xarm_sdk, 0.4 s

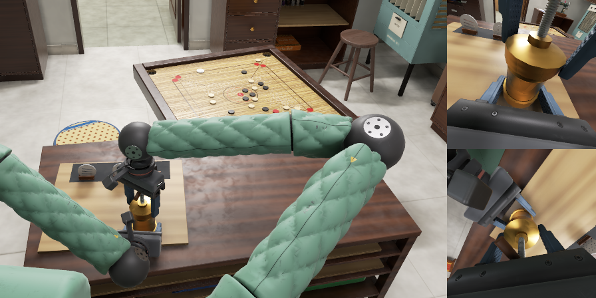R 552 -263 107, 0 0 -100, 77 64 0, 68. L 551 -263 26, 85 -31 -42, -34 -94 0, 67. Camera -200 -153 904, 72 -30 -63, -34 -94 7
right.set_servo_cartesian([551.5, -263.5, 107.3, 179.9, -0.1, 129.4])
right.set_gripper_position(523)
left.set_servo_cartesian([551.0, -263.2, 25.8, 179.9, -64.9, -19.9])
left.set_gripper_position(515)

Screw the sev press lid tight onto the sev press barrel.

right.set_servo_cartesian([551.1, -262.9, 106.9, 180.0, -0.1, 78.7])
right.set_gripper_position(444)
left.set_servo_cartesian([551.0, -263.2, 26.2, 179.6, -65.0, -19.6])
left.set_gripper_position(443)
